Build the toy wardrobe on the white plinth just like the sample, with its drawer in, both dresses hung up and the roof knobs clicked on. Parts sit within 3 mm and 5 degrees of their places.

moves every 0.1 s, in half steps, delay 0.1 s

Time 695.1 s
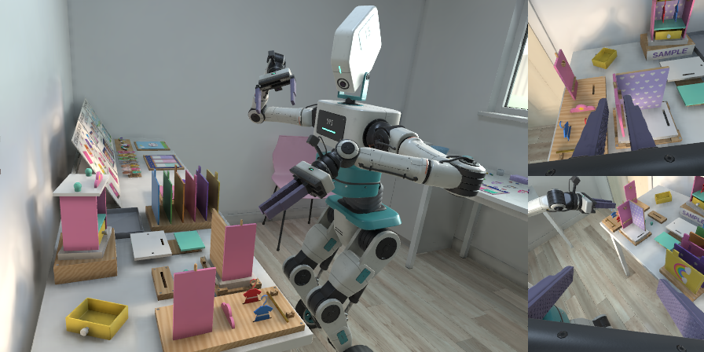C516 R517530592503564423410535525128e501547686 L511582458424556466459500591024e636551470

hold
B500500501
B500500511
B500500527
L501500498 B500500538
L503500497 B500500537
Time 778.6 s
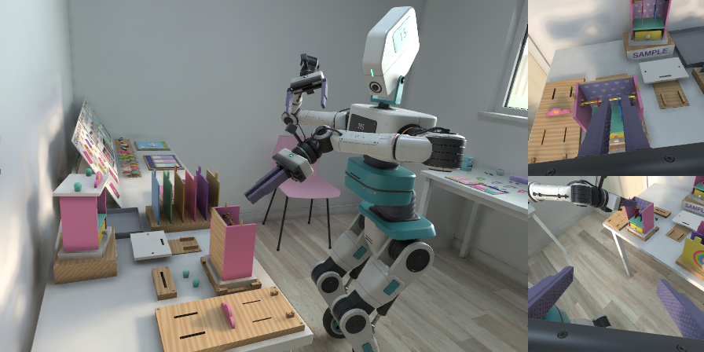C516 R545530589493564424414535537128e542548685 L501580475428561468459500591016e612533455

L503502497 B500500550
R500500497 B500500553
L501500498 B500500546
R500500500 B500500530
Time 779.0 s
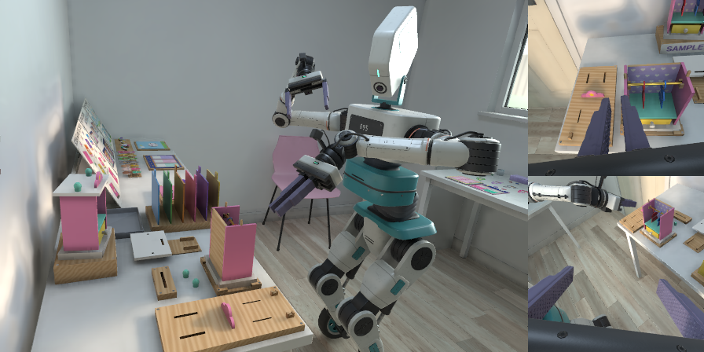C516 R546530575505564424409535523128e530548671 L520580455433561457446500584016e630533453

L499498502 B501500511
R500500503 L496500505 B507500501
B518500500
B530500502
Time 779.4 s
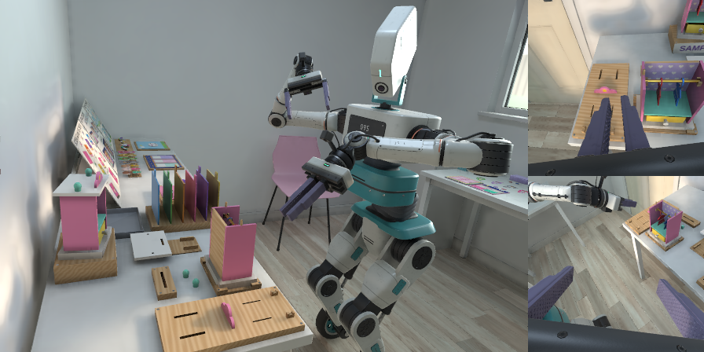C516 R546530572508564424408535520128e525547665 L524580451435561455443500582016e637533452

L497504497 B541500503
B550500505
B556500505
B561501506
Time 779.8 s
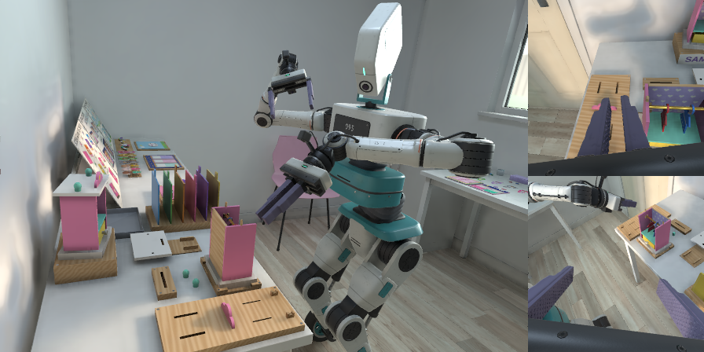C516 R528530563508564424408535519128e509547657 L507580442435561454442500581016e622533446

B564501506
B565500506
B564500505
B560500505
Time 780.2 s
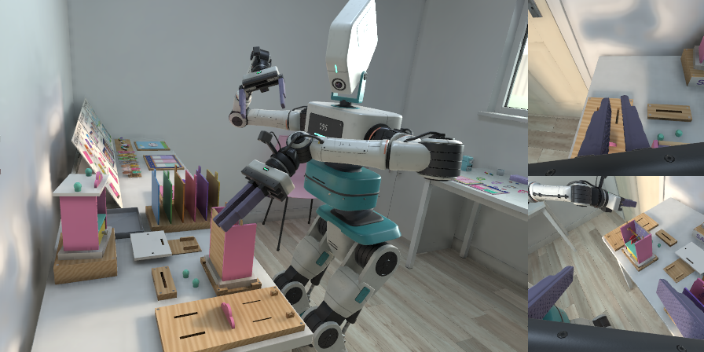C516 R502530550510564424408535517128e482547644 L483580428436561453440500580016e599533435

B554500505
B547500504
B538501503
B528501503
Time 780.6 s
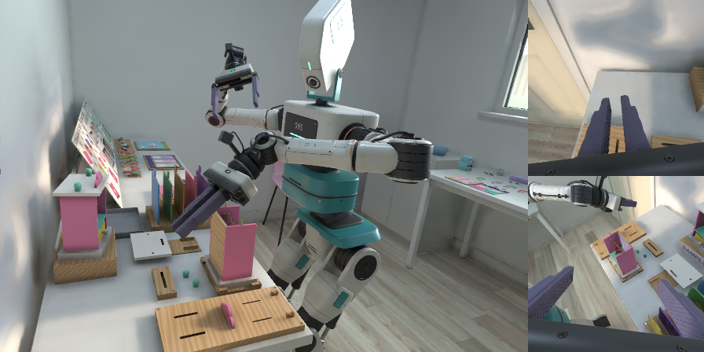C516 R481530539511564424408535516128e458547632 L464580417437561452439500579016e579533424

B517500502
hold
hold
hold
